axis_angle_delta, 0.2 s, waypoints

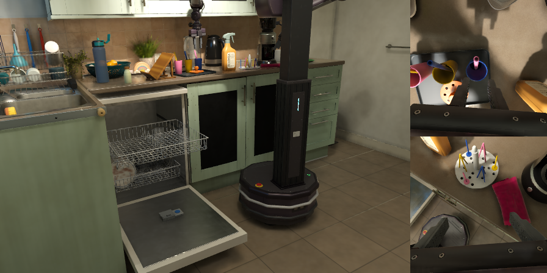R 399 -199 1061, 35 36 -87, 72 -70 0, 110. L 559 346 1087, 9 -5 -99, 13 -99 6, 32. Base. Camera -1645 1081 1219, 89 -31 -33, -34 -94 -3

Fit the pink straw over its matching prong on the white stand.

right position: 0.3 0.3 -0.2
left position: 1.8 0.6 0.0; rotation: 0.04 0.87 0.50 5.0
base: 0.0 0.0 0.0
